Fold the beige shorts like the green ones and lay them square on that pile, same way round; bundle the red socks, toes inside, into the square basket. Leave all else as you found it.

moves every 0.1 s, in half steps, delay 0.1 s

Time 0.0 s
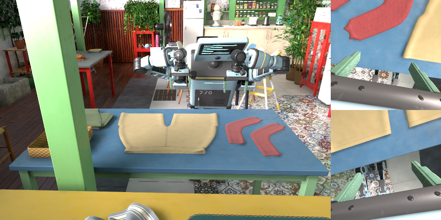C522 R522624647500600501401500512110e457593678 L603621612500600500401500512110e676585629

hold
R500496500 L500496500
R500486500e500504489 L499486502e496512489
R501474503e503500484 L499474502e494512484
R500464500e504488486 L500464500e492500488
R500456500e505480489 L502454501e490488493
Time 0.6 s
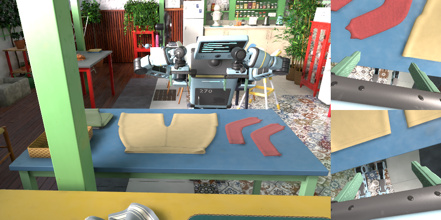C522 R522620648500600501401500512110e457593677 L603617612500600500401500512110e675586627

R500446500498500499500e507476488 L502446501498500499500e487484494
R500448500e507472490 L500448500e488478497
R500456500e507468494 L500456500e492474499
R500458500e506468496 L500458500e493472501
R500462500e505470498 L500462500e495474502
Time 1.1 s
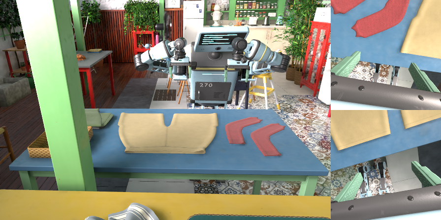C522 R522605648500600500401500512110e459584674 L603602612500600500401500513110e672580626

R500466500e503474497 L500466500e496476500
R500464500e504472495 L500464500e496474500
R500456500e506466496 L498456499e493468501
R500454500e505462498 L500454500e495466502
R500454500e504458502 L500454500e496462505
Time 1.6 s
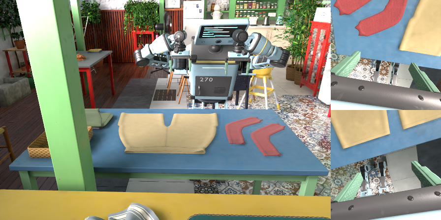C522 R522594648500600500401500512110e460575673 L603590612500600500401500513110e670571627

R500456500e503456503 L500458500e498460506
R500456500e503456503 L500458500e499458506
R500458500e502456505 L501458498e499458506
R500468500e501460507 L501466498e501460507
R501480498502500501500e499470506 L498480499502498501500e502472505
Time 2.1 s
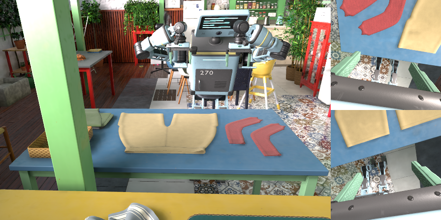C522 R522583648500600500401500512110e461566674 L603580612500600500401500513110e670562628

R501492498 L499494497
hold
hold
hold
hold
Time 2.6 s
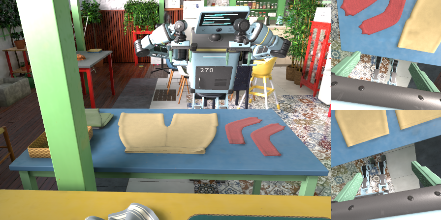C522 R522582647500600501401500512110e461562675 L603579612500600500401500512110e670559629

hold
B500499500
B501496500
B502492499
B503488499
B504485499
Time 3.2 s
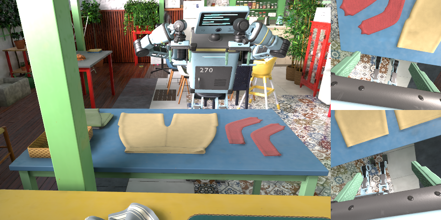C522 R520582647499600501401499513110e457562675 L601578612500600500401500512110e667559628

B505481498
R498500499 B506478498
L497500501 B507475498
B507472498
B508470497
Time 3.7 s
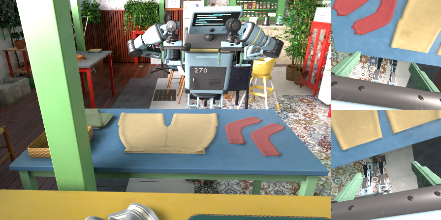C522 R509582646500600501401499513110e448562674 L589578610500600500401500513110e657559626

B508468497
B509466497
B509464497
B510463497
B510462497
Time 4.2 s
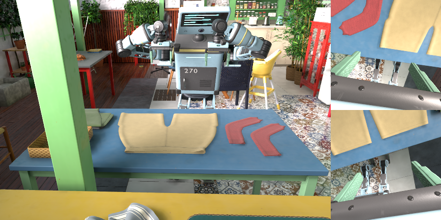C522 R487582645500600501401499514110e424562673 L567579608500600500401500514110e633559623

B510462497
B510462497
B510462497
B510462497
B510463497
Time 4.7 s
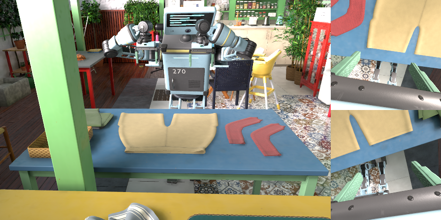C522 R467582643500600501401500515110e406562673 L547578605500600500401500515110e614559620

B509465497
B508467497
B508468497
B508470497
B507473498
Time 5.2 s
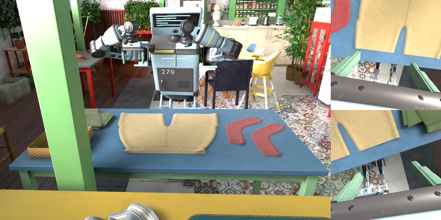C522 R445582642500600501401500517110e383562672 L524578603500600500401500516110e590559617

B506476498
B505480498
B505483499
B504486499
B503489499
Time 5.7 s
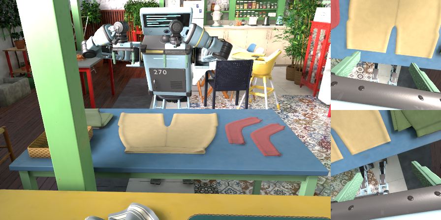C522 R433582641500600501401500517110e373562672 L512578602500600500401500517110e580559615

B502493499
hold
hold
hold
hold
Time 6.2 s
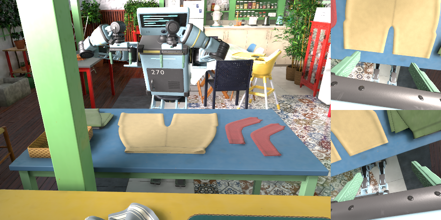C522 R430582641500600501402500517110e370562672 L508578602500600500401500517110e576559615

hold
hold
hold
hold
B503502493
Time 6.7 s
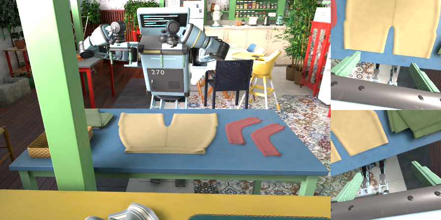C522 R430582641500600501402500517110e370562672 L509578602500600500401500517110e577559615

B508505480
B515509463
B521513449
B525515439
B527516433
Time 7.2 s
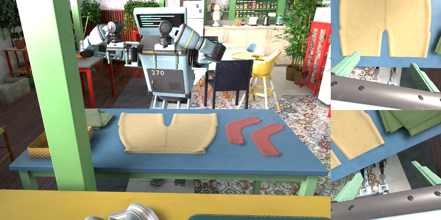C522 R422582643500600501405500532110e367562683 L494578593500600500405500531110e563559596

B527516433
B526516437
B522514445
B517510457
B511506472
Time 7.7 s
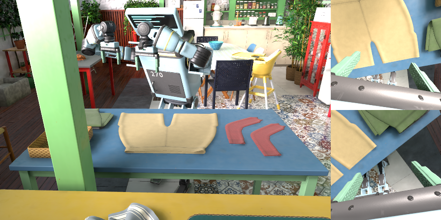C522 R412582648500600501414500551110e367562697 L472579583500600501414500550110e543559574

hold
hold
hold
hold
hold
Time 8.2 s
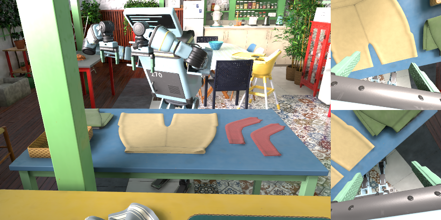C522 R411582650500600501416500554110e367562701 L469578583500600500415500553110e537559569

hold
hold
hold
R502504494500498500460 L500506491500498500460
R507512488500496500460e502494496 L496514479497496501460e509496500
R512522477500492500460e503488493 L491526461495492502460e519484502
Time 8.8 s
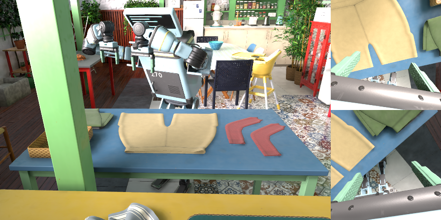C522 R411582649500600501415500553106e367562701 L468579582500600500415500553106e537559569

R518530469500488500463e506486485 L489534445493490501463e521478502
R523542462500486500500e509486480 L486546433492488503500e521478502
R523548458500484500500e509488475 L484554426490484502500e515480505
R523552458498484499500e509500469 L485558424489484504500e503498499
R524556460498484499500e507514464 L484560427489484504500e498518495
